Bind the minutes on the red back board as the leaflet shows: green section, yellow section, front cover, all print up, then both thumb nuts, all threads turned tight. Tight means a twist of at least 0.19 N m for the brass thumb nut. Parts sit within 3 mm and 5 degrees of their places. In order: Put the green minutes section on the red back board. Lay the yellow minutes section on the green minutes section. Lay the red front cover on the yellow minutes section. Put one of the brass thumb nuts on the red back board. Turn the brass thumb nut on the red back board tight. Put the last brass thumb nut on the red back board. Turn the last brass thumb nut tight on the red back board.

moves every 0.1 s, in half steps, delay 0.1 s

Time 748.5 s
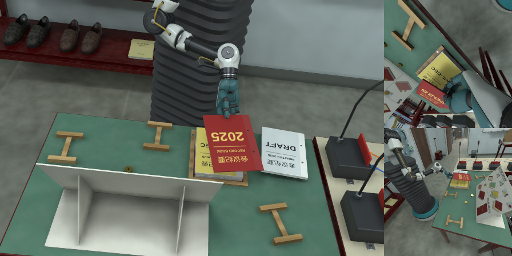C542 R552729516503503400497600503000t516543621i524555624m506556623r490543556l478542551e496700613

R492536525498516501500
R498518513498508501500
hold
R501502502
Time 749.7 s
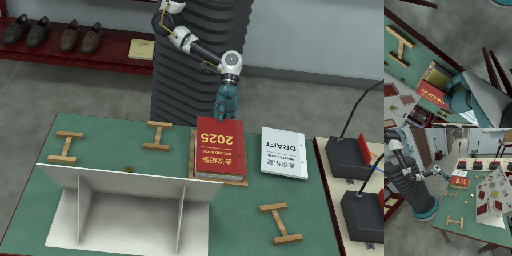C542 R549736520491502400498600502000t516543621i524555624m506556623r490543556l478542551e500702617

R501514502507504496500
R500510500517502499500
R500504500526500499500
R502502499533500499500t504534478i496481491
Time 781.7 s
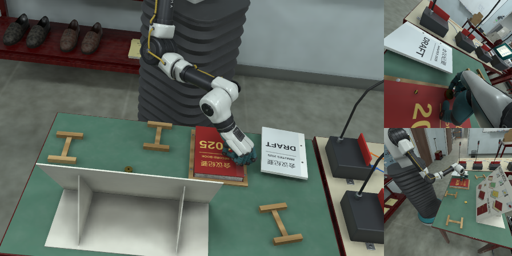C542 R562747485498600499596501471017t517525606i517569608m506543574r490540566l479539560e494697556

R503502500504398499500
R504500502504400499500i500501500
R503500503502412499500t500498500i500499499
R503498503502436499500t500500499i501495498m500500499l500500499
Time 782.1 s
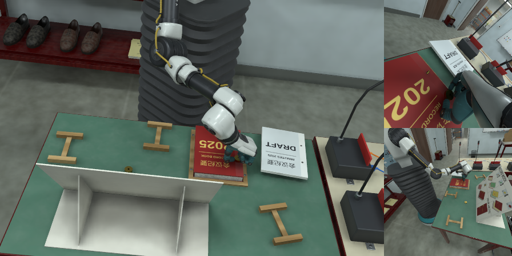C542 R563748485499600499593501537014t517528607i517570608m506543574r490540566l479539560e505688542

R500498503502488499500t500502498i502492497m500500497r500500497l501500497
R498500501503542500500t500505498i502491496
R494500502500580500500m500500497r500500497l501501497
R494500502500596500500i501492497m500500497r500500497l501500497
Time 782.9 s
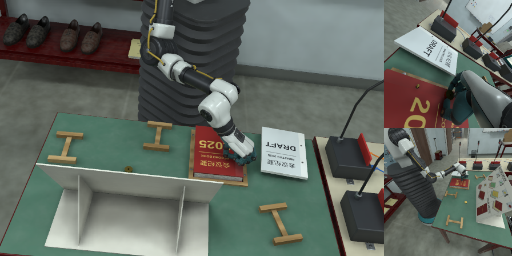C542 R562748485499600501588501452010t517529605i518564607m506543567r490540559l479539554e494698559

R497500503497604500500t501505499i501494498m500500497r500501498l500501498
R497500503498608501500m500500497
R498500504498608501500m500501498r500501499l500501499
R498500504498612501500r499501499l500501499
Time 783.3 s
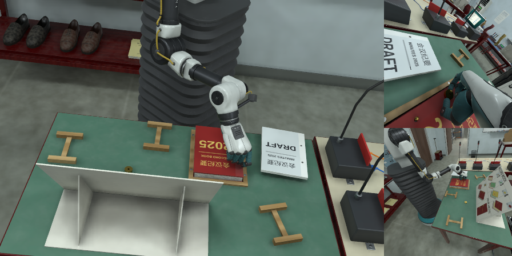C542 R562747485500600502533501406009t518530606i518565607m506544564r490541557l478541552e505703572

R500500506498616501500m500502499
R500502506498620501500
R500502506498620501500t499504498r500501499
R500500506498620501500
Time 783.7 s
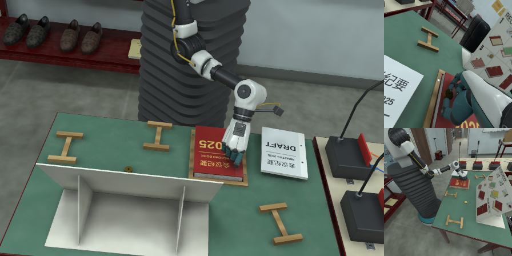C542 R562748486501600501453501412010t518530606i518564607m506545563r490542556l478541551e523700571

R502500506498618501500
R502500506500616503500t499503499i500495499
R502500506501610502500i500496499
R501500504501598502500t500501500i500498500
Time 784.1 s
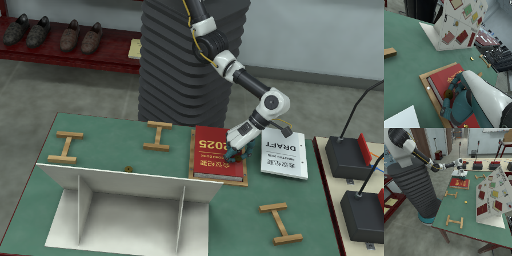C542 R562748486501600500404501473010t518530606i518564607m506546563r490542556l478541551e540687558

R501500504500580500500t500499500i500501500
R500500506500546500500t500497501i500503500
R498500504500518500500t500496501i500503499
Rt500497500
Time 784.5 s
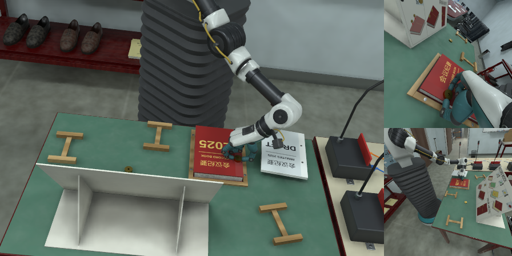C542 R562747487500600500401500511015t518527607i518567607m506546563r490542556l478541551e547676549

hold
Rt499499499i500501500m500499503r500499502l500499501
R501502502500488500500m500499506r500497503l501497503
R498502501500462500500i499501501r500499506l501498505
R498502501500432500500m500500506r500499504
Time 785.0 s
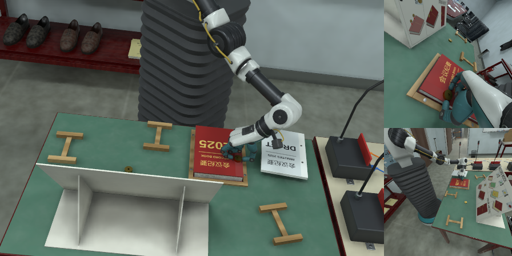C542 R562748487500600500400500505017t517525606i518568607m506544567r490540559l478539553e545679551

R497500503499408498500m500500505r500500503l500500502
R498500501499394498500m500499504r500500502l500500502
R498502501498386501500r500500502
R497502500498382501500r500500502
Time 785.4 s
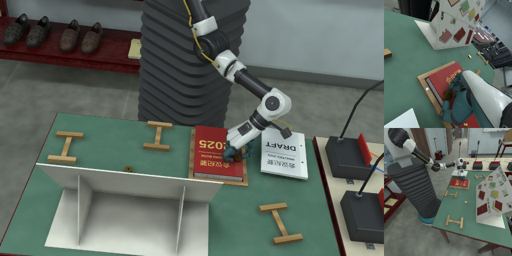C542 R562747486501600501418501443017t517525606i517569608m506544573r490540563l478539557e532695566

R497502500499380498500r500500502l501500502
R497502497499382498500
R500502497499382498500l500500501
R503502497499384498500
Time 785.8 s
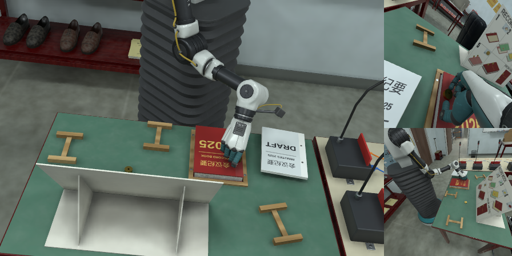C542 R561747486500600501487501401016t517525606i517569607m506543573r490540565l479539559e513702574

R503500497499386498500
R503500497499390498500
R503502500500396497500
R504502502500396497500
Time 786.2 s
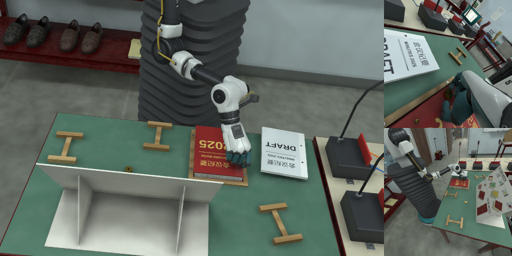C542 R562747485499600500561501421017t517525606i517569608m506543573r490540565l478539559e498701566

R506500500502398499500
R504500499502396499500
R504502499502396499500t500505500i500495500m500500501r500500501l501500501
R503500500502396499500
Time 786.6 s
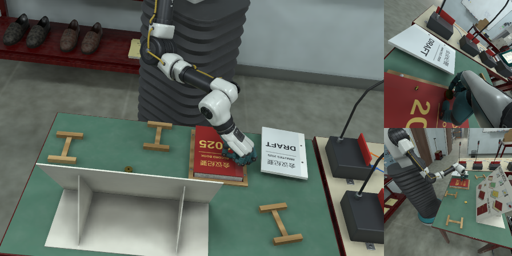C542 R562748485499600499598501481017t517525606i517569608m506543573r490540565l478539559e496694551

R503500503502402499500i500501500
R503500503502414499500t500501500i500501499
R501498504504440499500t500499499i501495498r500500499l500500499
R503498503503494500500t500501499i502491497m500500497r500500497l500500498
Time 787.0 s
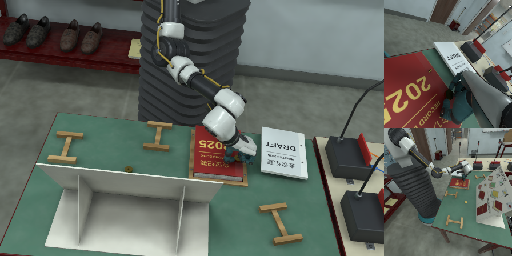C542 R563748485500600499590501544014t517528606i517570608m506543574r490540566l479539560e508686540

R498500501501546502500t500503499i502490497l501500497
R493500501498582501500t500505498m500500497r500500497
R493500501500598500500i501493497m500500497r500500497l501500497
R494502502499602498500m500500497r500500497
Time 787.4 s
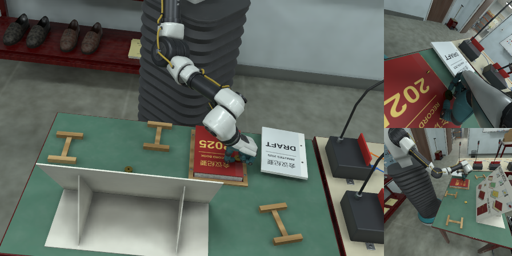C542 R563747485499600500599501511012t516528606i518567608m506543571r490540563l480539557e498693548

R496502501499604498500m500500497r500500497l500500498
R498500504499604498500t501504499i500494498m500500497r500500497l500500498
R498500504499604498500m500500497l500500498
R498500504497606500500i501494498m500500497r500501498l500501498
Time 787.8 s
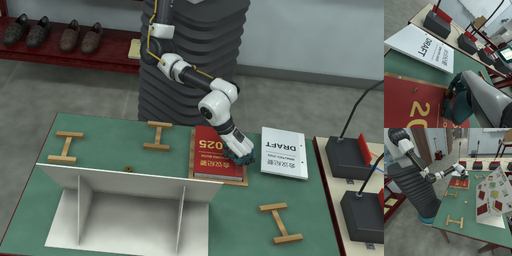C542 R562748485500600501583501444010t516530605i518565607m506544567r490540559l479539554e496700563

R498500504498608501500m500500497r500501498
R500500506498610501500m500501498l500501499
R501500504498614501500r499501499l500501499
R501500504497618500500
